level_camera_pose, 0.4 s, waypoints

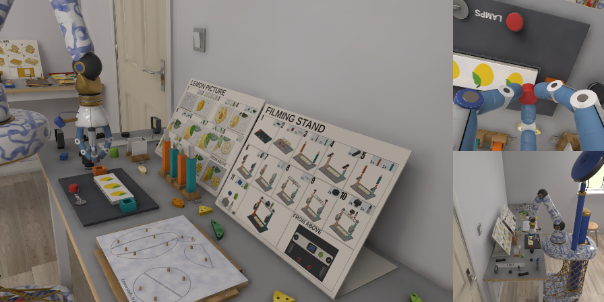R -359 385 1010, 1 100 0, -27 0 96, 16, tips 0 -16 145, 14 8 145, -14 8 145. Base. Camera 476, 1 33 94, 100 -4 0
R410596502501600500473500596016t500500500i500500500m500500500 B500500500

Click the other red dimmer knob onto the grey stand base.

R409601472501600499488501599002t500511494i486492492m514491492
